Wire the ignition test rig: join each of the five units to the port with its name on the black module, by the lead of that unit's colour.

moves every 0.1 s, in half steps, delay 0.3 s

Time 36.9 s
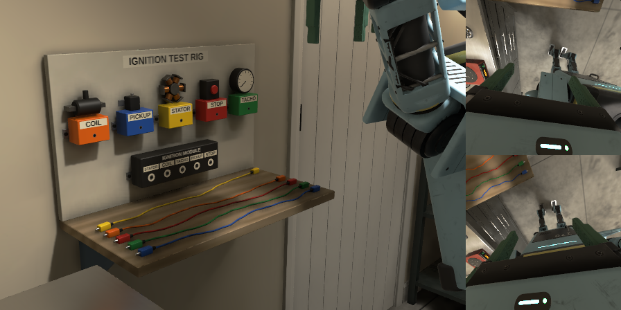C515 R591510554499600500581501558110e650488592 L547514492500600500581500559110e549484420

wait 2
L501502502502498496500
L502504506507494493500
L505506511513490486500
L507506514516486481500
L509504520519482475500e489520484
L511502526522476468500e488524482
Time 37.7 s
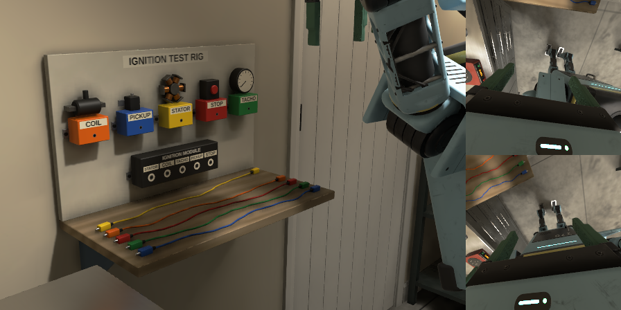C515 R591510554499600500581501558110e650488592 L548514493503600503579496561110e548485419

L512498531526472460500e481534479
L512494535527470455500e474542477
L512484538529466446500e471546479
L510474542527462437500e468550478
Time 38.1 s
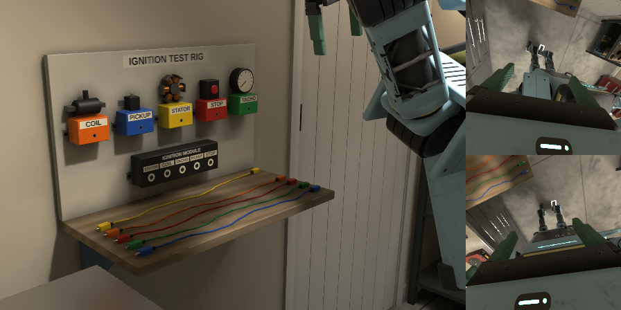C515 R591510554499600500581501558110e650488592 L550515497522596520566471569110e545489416

L503464544524462430500e466556482
L496456547520462420500
L484448547516462411500
L473440545512462404500
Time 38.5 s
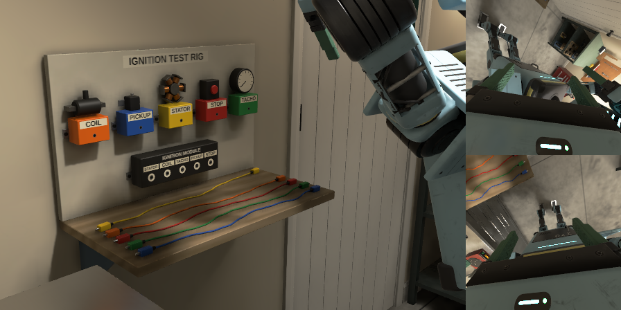C515 R591510554499600500581501558110e650488592 L553511506549573547527436572110e539499412

L459440546506466396500e456572499
L442442547499472389500e450576508
L426452551493478384500e451574517
L413468557487484378500e454570525
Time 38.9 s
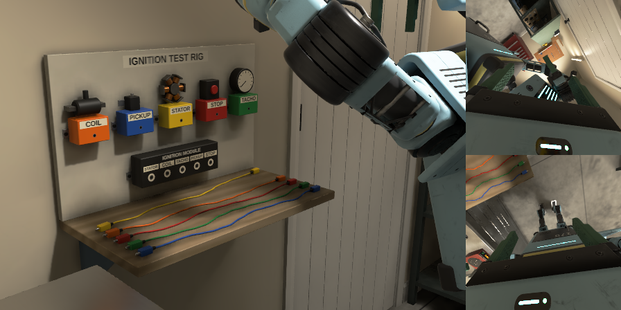C515 R591510554499600500581501558110e650488592 L549499516567526569460434564110e531512409

L408488564480490375500e454570532
L409510572473498376500e454568539
L414534583467504375500e455560548
L423562597460508375500
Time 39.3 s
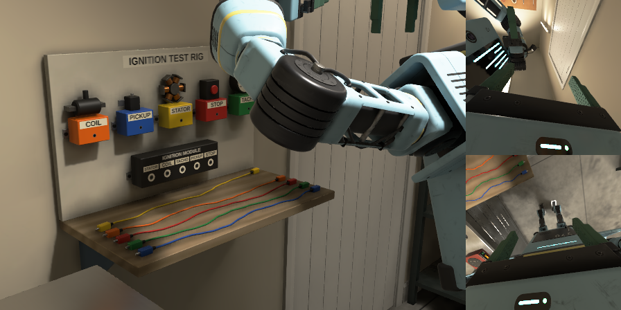C515 R591510554499600500581501558110e650488592 L533490528556475579418497557110e521528413

L439584602454510381500e458548558
L458604604452510388500e464538561
L477614604449508394500
L492626598446506404500
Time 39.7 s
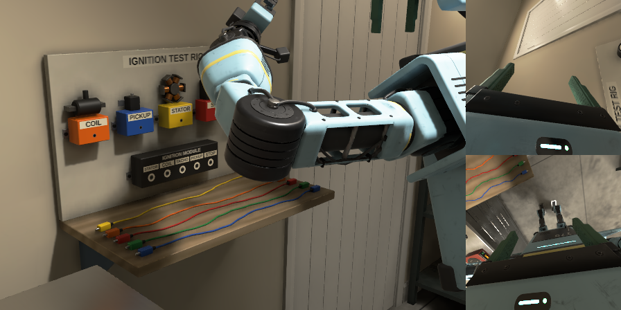C515 R591510554499600500581501558110e649488592 L516499547527460588457577548110e511541423

L507628588443504413500e476518567
L519630574441502422500e480504562
L534628559442500430500e483502560
L547632548439498435500e484504562
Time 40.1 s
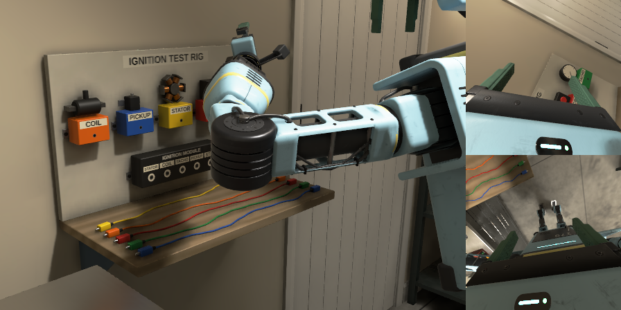C515 R591510554499600500581501558110e649488592 L513524569510484598529595512110e504550437

L553622534440498444500e488498560
L557616519440496452500e491494557
L558606506443494459500e493492553
L554596494447494469500e495492549
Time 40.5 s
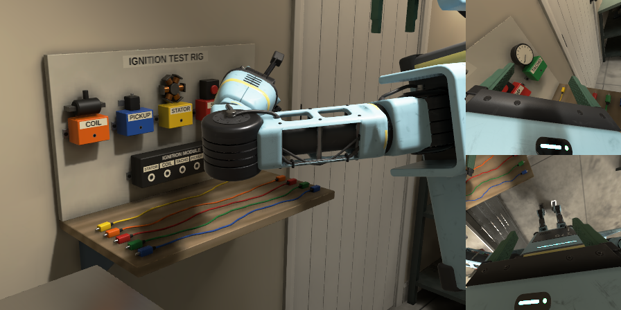C515 R591510554499600500581501558110e649488592 L521551581512524596571566475110e500551451

L550584488449494475500e496490547
L544570482454494479500e498488543
L539562478457494483500e499490537
L532550476463494489500e500490529
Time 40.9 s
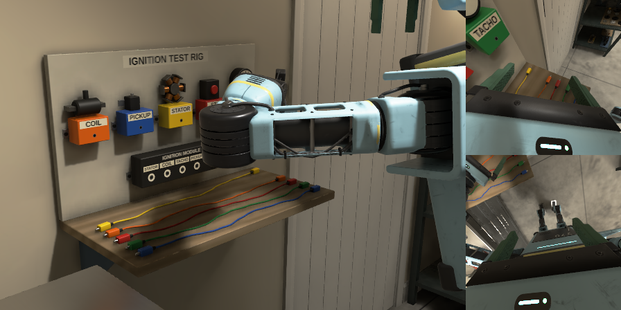C515 R591510554499600500581501558110e649488592 L532574582519557580586530458110e499549462

L526540477470494492500e501490526
L519532482477496494500e501492523
L513524486481496496500
L508510490489498498500
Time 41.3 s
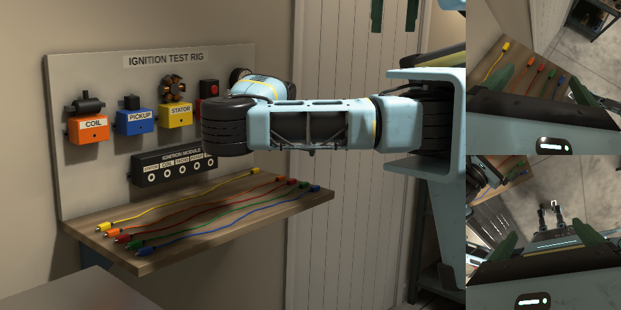C515 R591510554499600500581501558110e650488592 L540586577523576561590507458110e498547470

L504506495494500499500
hold
L500500500
hold
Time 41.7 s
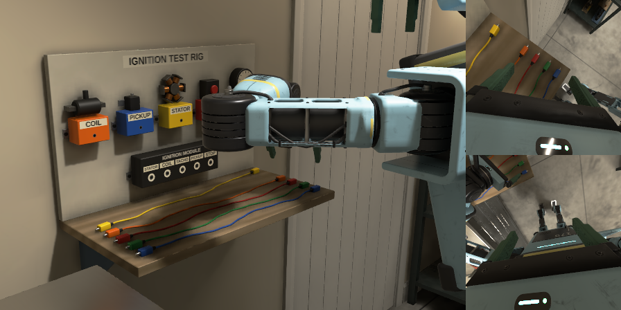C515 R591510554499600500581501558110e649488592 L542590574523582553591500459110e498546474

hold
L489500520502498499460
L475500541503496498460
L464500564506496498460
L456498577506496498460e507502549
L453500583506496498460e511502555
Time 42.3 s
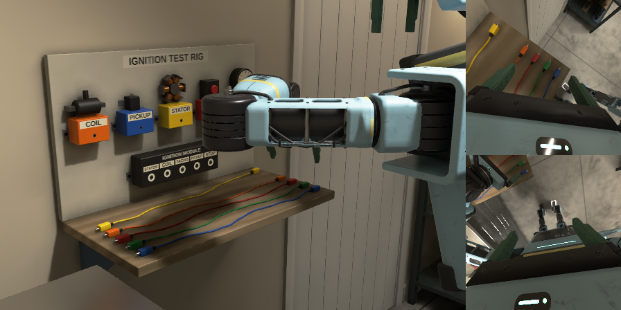C515 R591510554499600500581501558110e649488592 L541590576523582553591500460100e499546475

L452504582506494498473e514510556
L455520575508494497500e514520551
L457536568508494497500e514526549
L464540549
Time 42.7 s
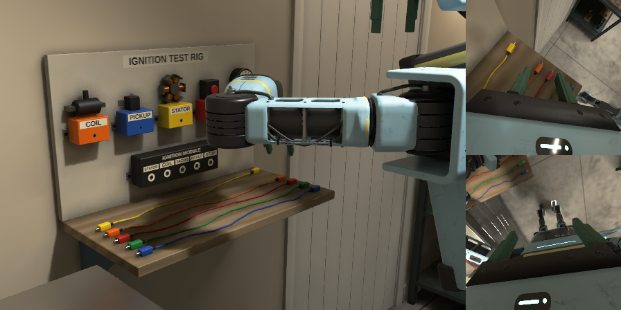C515 R591510554499600500581501558110e649488592 L532590591523579556593500462042e500547485

L476532531506498501500
L489524512503498501500
hold
hold
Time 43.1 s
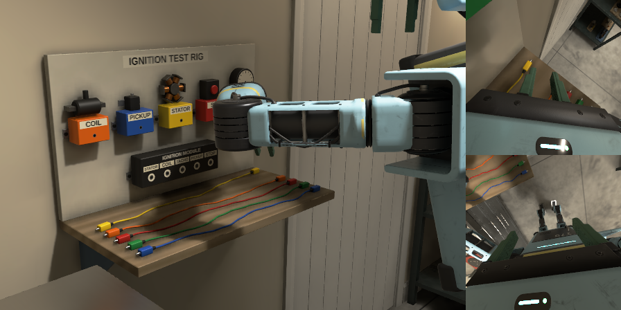C515 R591510554499600500581501558110e650488592 L524596606523576560594499465030e503552495

hold
L490504514
L480510531
L479526536
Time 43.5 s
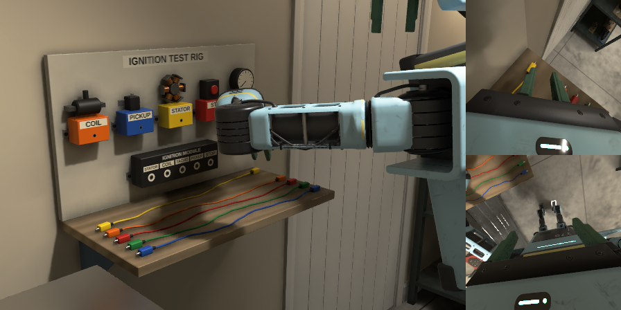C515 R591510554499600500581501558110e649488592 L522599607522576562594500466030e504554496

L482538530
L488540518
L495534506
L500528500
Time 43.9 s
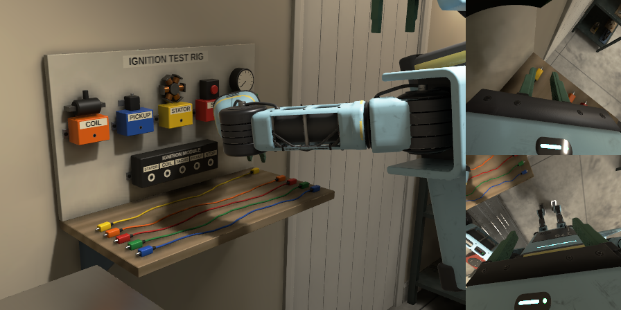C515 R591510554499600500581501558110e649488592 L519602613522576561594500466030e506556501

L500520500
L500512500
L500506500
hold
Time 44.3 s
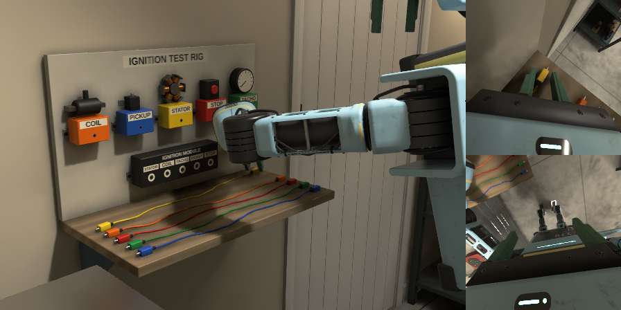C515 R591510554499600500581501558110e649488592 L518609615522575562594500466030e508560504

L500500500500500500470
hold
hold
hold
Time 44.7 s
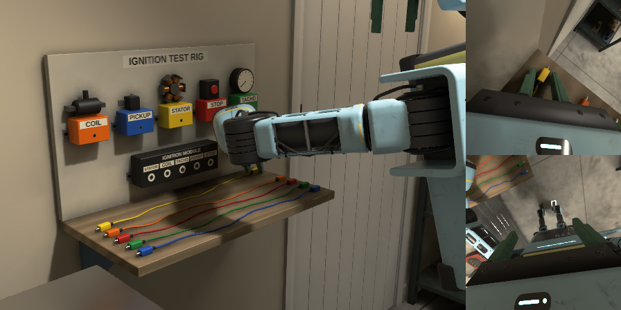C515 R591510554499600500581501558110e649488592 L518610615522575562594500466030e508561504

hold
hold
L507474493500498500500e490478490
L513446484500494500500
L514418471500486500500
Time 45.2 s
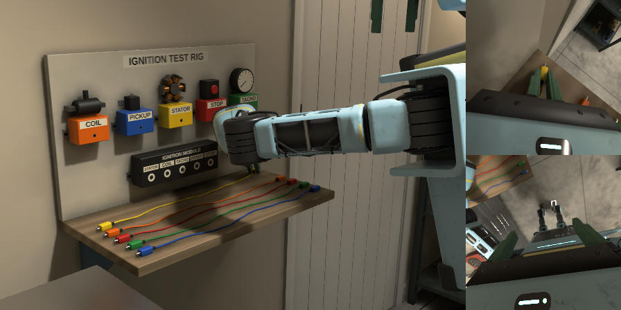C515 R591510554499600500581501558110e649488592 L518610615522575562594500466012e508561504

L514410461500480500500
L508404451500476500500
L500410444497474499500e480444443
L492416435499474498500e482448439
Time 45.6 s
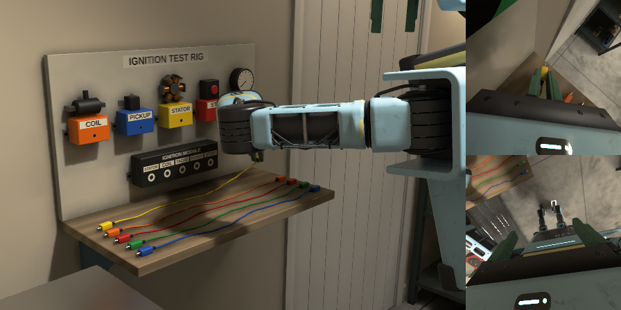C515 R591510554499600500581501558110e649488592 L520598610517575563596500473012e505555499

L486422427499476498500
L478434418497476499500
L471438416498474501500
L463450411500474500500
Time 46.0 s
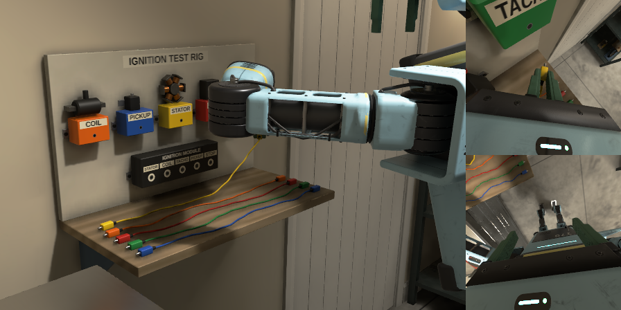C515 R591510554499600500581501558110e650488592 L520579597505575565600500492012e501543487

L456458409500474500500
L447470405499474498500e504490410
L443480406497476499500
L436492408497476499500
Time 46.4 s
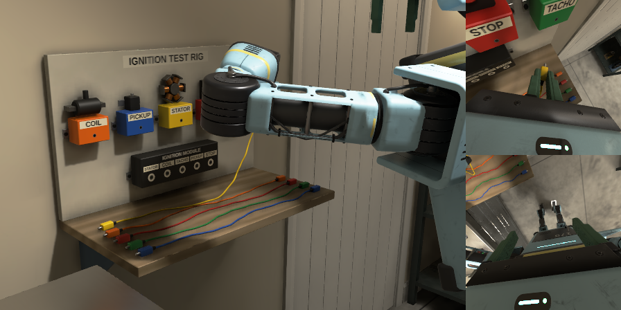C515 R591510554499600500581501558110e649488592 L513567579493575565599500511012e498538471

L434502412498474501500
L428516416500474500500
L424526421500474500500
L420540434498474501500
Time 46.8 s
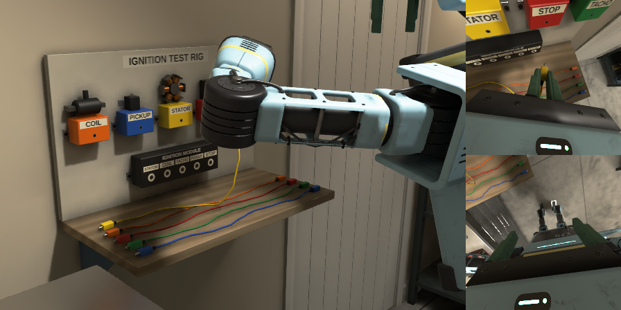C515 R591510554499600500581501558110e649488592 L500563559481576562596500529012e500537452

L419552446498474501500
L419566464498474501500
L422576478500474500500
L429582496500474500500
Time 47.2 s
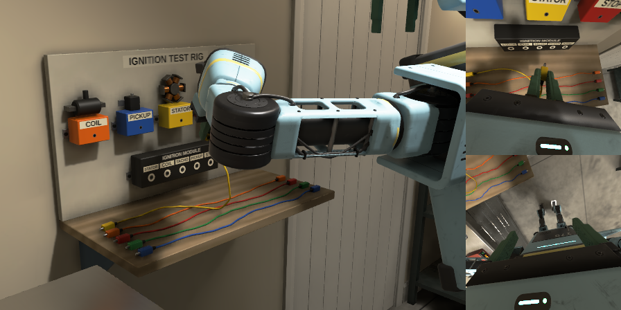C515 R591510554499600500581501558110e649488592 L484570543469576557588500547012e504541437

L437582511498474501500e485504535
L452570518498480501500e486504539
L468548520500488500500
L485528513500494500500
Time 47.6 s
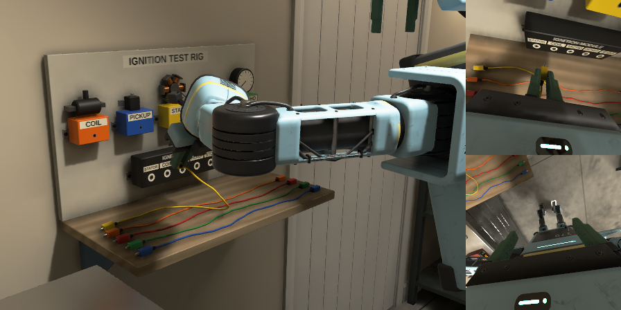C515 R591510554499600500581501558110e649488592 L467586540460576550578500563012e505545435

hold
hold
hold
hold
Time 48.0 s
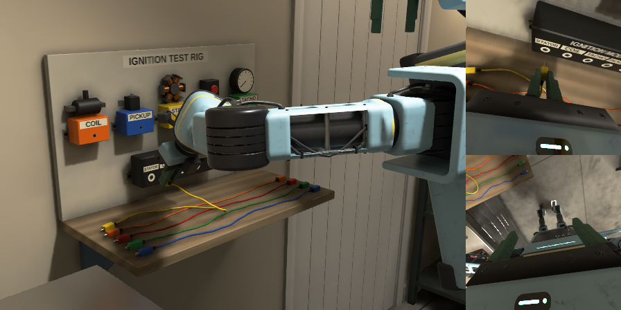C515 R591510554499600500581501558110e650488592 L461596544455577546572500569012e502546442

L489498505
L480496509
L477498513
L480498514
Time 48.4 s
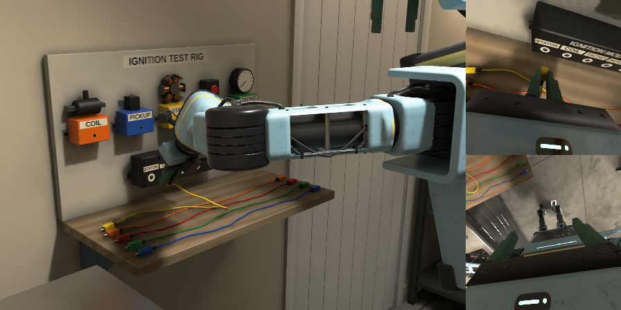C515 R591510554499600500581501558110e650488592 L461595544455577546572500569012e502546442

L485500513
L488500511
L487500514
L486500515
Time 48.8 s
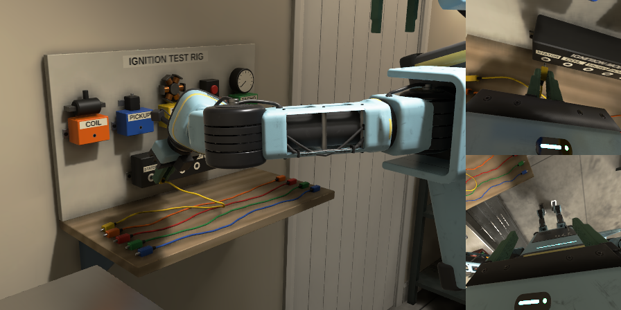C515 R591510554499600500581501558110e650488592 L457595546456577546572500569012e501546446

L484498516
L480500521
L474500525
L470500528
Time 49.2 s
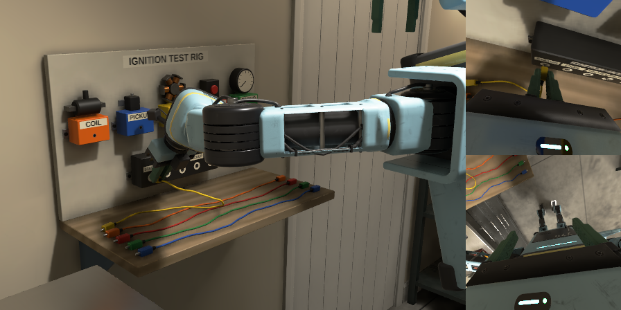C515 R591510554499600500581501558110e650488592 L455595548456578546572500569012e500546449

L474500525505500504500
L477500523
L488500511
L501500497
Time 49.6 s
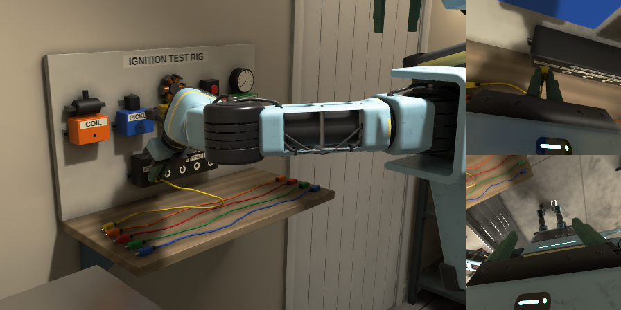C515 R592510553499600500581501558110e650488592 L454595549457579545573500569012e500546451

L504498495
L507498495
hold
hold
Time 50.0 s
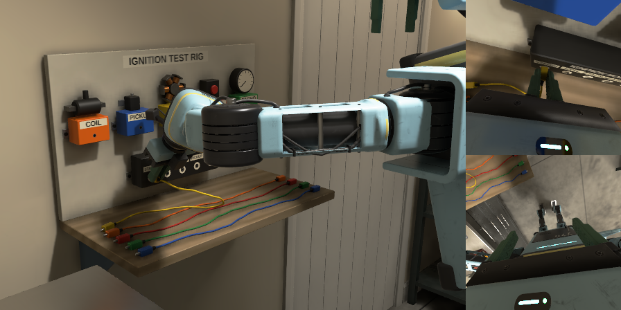C515 R590510554499600500581501558110e650488592 L454595549456577546572500569012e500546450

hold
L507498495500500500510
hold
hold
hold
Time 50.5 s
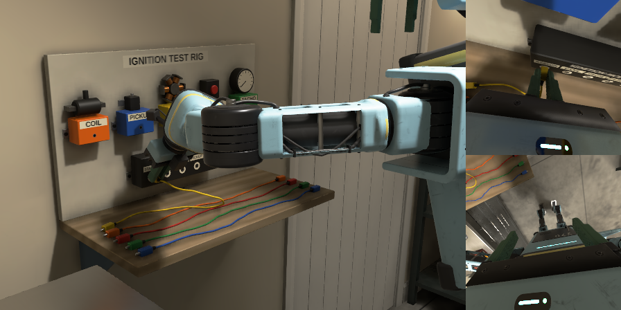C515 R590510554499600500581501558110e650488592 L454595549455576547572500569012e500546449

hold
hold
hold
hold
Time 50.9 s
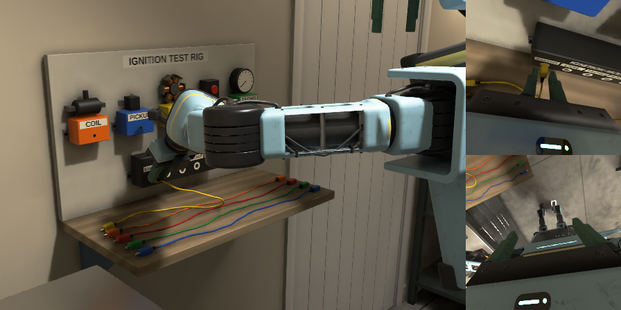C515 R591510554499600500581501558110e650488592 L455595548455576547572500569022e501546448

L515480490499506498500
L531460486499512498500
L554454497500522500500
L570466517499534498500
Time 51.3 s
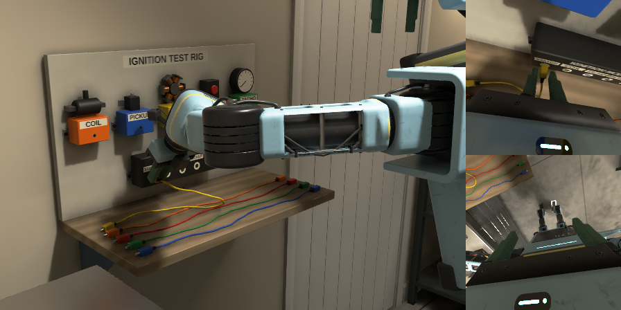C515 R591510554499600500581501558110e650488592 L455595548455576547572500569022e501546448

L576476533499540498500e500488500
L574484541499540498500
L576490547499540498500
L576492547499538498500
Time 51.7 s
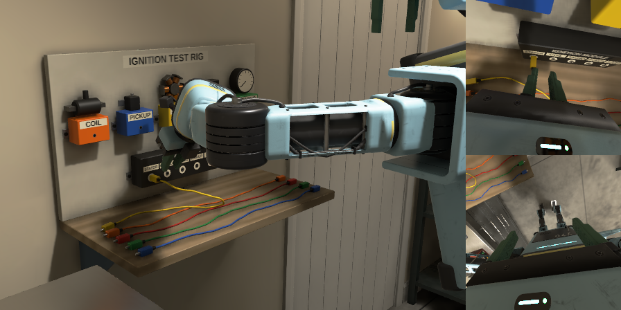C515 R591510554499600500581501558110e650488592 L466587548464577553582500557022e502545443

L575496548497540499500
L573498549497540499500
L571502551499538498500e492494545
L571504551499538498500
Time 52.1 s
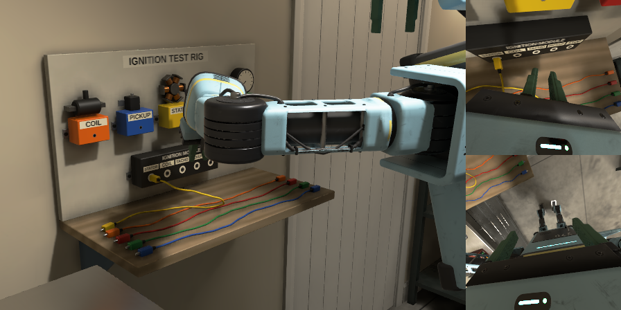C515 R591510554499600500581501558110e650488592 L482584557481578560595500530022e501543447

L571504551499540498500
L571508551497540499500
L568510550497540499500
L568512550497538499500e499502562
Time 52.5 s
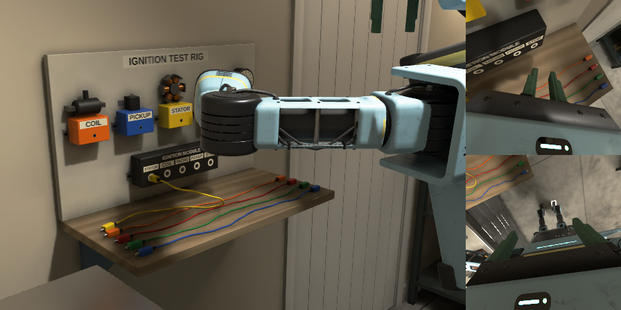C515 R591510554499600500581501558110e650488592 L497584567499579561600500502022e499543456

L567514551500538500500e501502565
L567516551500540500500
L563520549498538501500
L563524549498538501500
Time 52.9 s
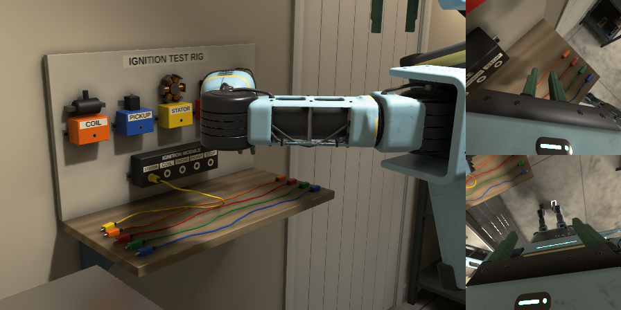C515 R591510554499600500581501558110e650488592 L512587578516580557596500473022e498544469

L560534548498540501500
L552540544498538501500
L535544534500530500500
L520542522500520500500e515518536
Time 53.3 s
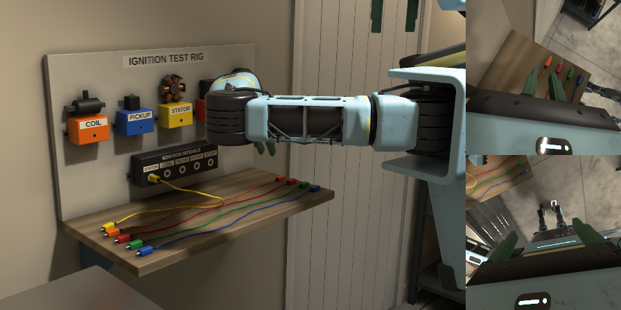C515 R591510554499600500581501558110e649488592 L526591589531581549584500446022e500546484

L507526510500510500500
hold
hold
L500500500
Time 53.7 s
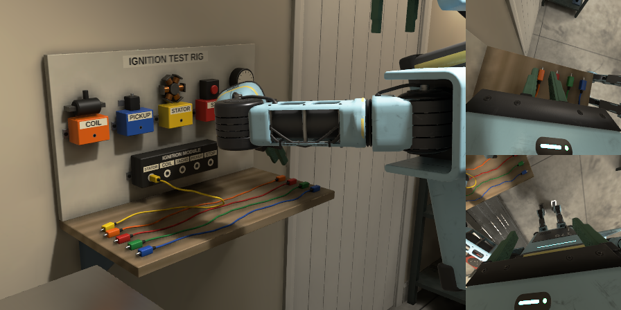C515 R591510554499600500581501558110e649488592 L535600596541582540570500428022e504552497

L500502500
L500516500
L499532498
L499538498500502500500
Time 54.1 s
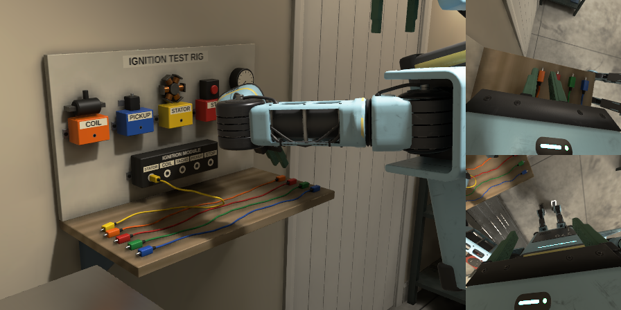C515 R591510554499600500581501558110e650488592 L535601596542582540569500428022e504552497

L502536499
L500526500
L500520500
L500512500
